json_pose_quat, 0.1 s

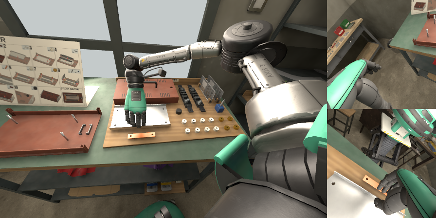R 431 -184 68, 0 -1 -100, -89 45 0, 20, tips 15 30 124, 21 64 125, 4 64 126, -12 65 122, -27 67 109. L 378 423 167, -1 0 -100, -85 -52 1, 96, tips 15 12 123, 21 -106 124, 4 -106 125, -13 -107 122, -28 -104 102. Base. Head -35 37. Camera 140 -50 449, 55 -46 -70, -57 -82 9
{"right": {"position": [0.431, -0.184, 0.068], "rotation": [0.002, 0.526, -0.851, 0.004], "gripper": 0.020, "thumb": [0.015, 0.030, 0.124], "index": [0.021, 0.064, 0.125], "middle": [0.004, 0.064, 0.126], "ring": [-0.012, 0.065, 0.122], "little": [-0.027, 0.067, 0.109]}, "left": {"position": [0.378, 0.423, 0.167], "rotation": [0.001, 0.873, -0.488, -0.006], "gripper": 0.096, "thumb": [0.015, 0.012, 0.123], "index": [0.021, -0.106, 0.124], "middle": [0.004, -0.106, 0.125], "ring": [-0.013, -0.107, 0.122], "little": [-0.028, -0.104, 0.102]}, "base": [0.000, 0.000, 0.000], "head": [-0.614, 0.643]}

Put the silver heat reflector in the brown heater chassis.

{"right": {"rotation": [-0.001, 0.525, -0.851, 0.003], "thumb": [0.015, 0.029, 0.124]}, "left": {"position": [0.377, 0.424, 0.166]}}
